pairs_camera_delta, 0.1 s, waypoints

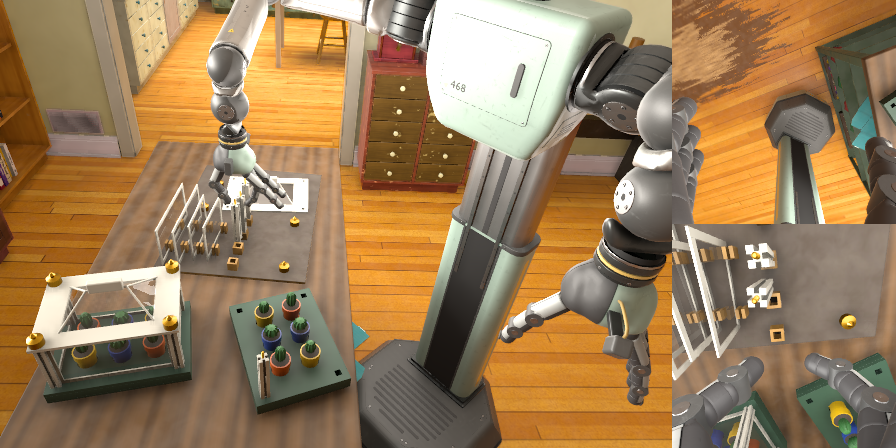R -229 -58 1117, -6 79 61, 100 9 -2, 32, tips 0 -25 145, 23 101 130, 0 24 147, -23 103 129. L 290 161 589, -6 78 62, -91 -30 29, 126, tips 0 76 145, 23 -74 147, 0 -74 147, -23 -74 147. Base. Camera 847, 6 -79 -61

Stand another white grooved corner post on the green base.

R: position x=-9 y=-21 z=+29 rotation rx=+0.4 ry=-1.5 rz=-1.1 thumb thumb_x=+0 thumb_y=+0 thumb_z=+0 index index_x=+0 index_y=+2 index_z=-1 middle middle_x=+0 middle_y=+0 middle_z=-1 ring ring_x=+0 ring_y=+1 ring_z=-1 | L: position x=+0 y=-1 z=-1 rotation rx=-0.1 ry=+0.5 rz=+0.5 | base forward=+0 left=+0 turn_left=+0.0
